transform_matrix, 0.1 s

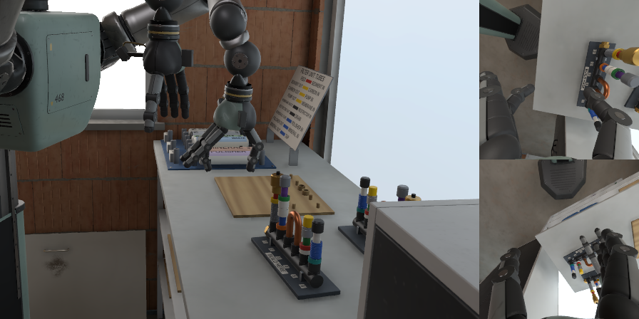R 361 -67 360, 0 0 -100, 0 100 0, 126, tips 0 -75 145, 23 74 147, 0 74 147, -23 74 147. L 468 69 236, -8 3 -100, 87 49 -6, 80, tips 0 50 145, 23 -98 133, 0 -48 147, -23 -101 131. Base. Camera 711 -1074 573, -18 95 -27, 98 20 4
right matrix: -1.000 0.000 -0.002 0.361 0.000 1.000 -0.001 -0.067 0.002 -0.001 -1.000 0.360; gripper: 0.126; thumb: 0.000 -0.075 0.145; index: 0.023 0.074 0.147; middle: 0.000 0.074 0.147; ring: -0.023 0.074 0.147
left matrix: -0.488 0.869 -0.084 0.468 0.870 0.492 0.028 0.069 0.066 -0.059 -0.996 0.236; gripper: 0.080; thumb: 0.000 0.050 0.145; index: 0.023 -0.098 0.133; middle: 0.000 -0.048 0.147; ring: -0.023 -0.101 0.131
base: 0.000 0.000 0.000

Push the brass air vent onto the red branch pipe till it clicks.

done
